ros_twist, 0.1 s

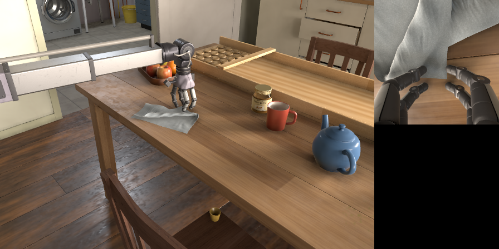R 905 391 775, 0 0 -100, -52 85 0, 33, tips 18 -25 146, 18 24 146, -18 24 146, -18 -24 146. Camera 805 -833 1423, 8 85 -52, 100 -9 0

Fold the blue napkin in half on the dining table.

twist: {linear: {x: 0.000, y: 0.000, z: 0.000}, angular: {x: 0.00, y: 0.00, z: 0.00}}
gripper: {position: 0.028}
thumb: {thumb_x: -0.001, thumb_y: 0.033, thumb_z: -0.006}
index: {index_x: 0.000, index_y: -0.045, index_z: -0.005}
middle: {middle_x: 0.000, middle_y: -0.046, middle_z: -0.001}
ring: {ring_x: 0.000, ring_y: 0.042, ring_z: -0.001}
